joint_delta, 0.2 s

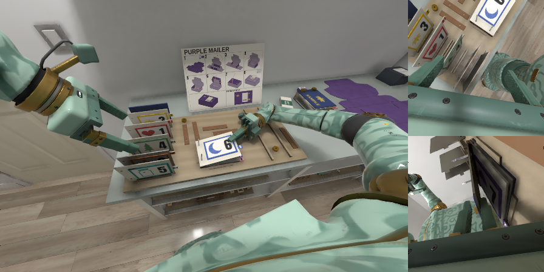R joints 58 60 -76 77 -55 99 -49, 418 -248 70, -25 95 -20, -4 -22 -98, 16. L joints 121 44 -96 121 130 -73 16, 416 68 266, 8 -46 -88, -99 -17 0, 110. Torso joints 296. Base. Head -21 51. Camera 154 -27 505, 58 -22 -78, -36 -93 0

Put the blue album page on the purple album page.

R504505497501491499508500 B500500500
